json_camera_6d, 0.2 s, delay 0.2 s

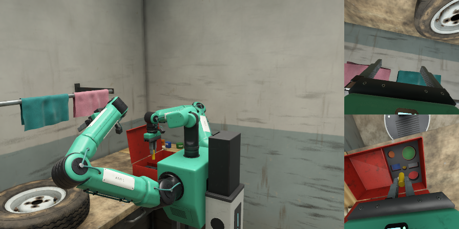R -115 225 1634, 3 98 17, -57 16 -81, 17. L -388 57 1281, -72 42 55, -53 16 -83, 110. Base. Camera 656, -2 -98 -17
{"right": {"position": [-0.115, 0.225, 1.634], "rotation": [0.824, 0.078, -0.561, -0.565, 0.159, -0.809], "gripper": 0.017}, "left": {"position": [-0.388, 0.057, 1.281], "rotation": [0.440, 0.892, -0.106, -0.531, 0.164, -0.832], "gripper": 0.110}, "base": [0.000, 0.000, 0.000]}

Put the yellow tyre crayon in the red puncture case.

{"right": {"position": [-0.124, 0.227, 1.623], "rotation": [0.844, 0.074, -0.532, -0.536, 0.154, -0.830], "gripper": 0.015}, "left": {"position": [-0.387, 0.056, 1.281], "rotation": [0.439, 0.892, -0.105, -0.531, 0.163, -0.831], "gripper": 0.110}, "base": [0.000, 0.000, 0.000]}
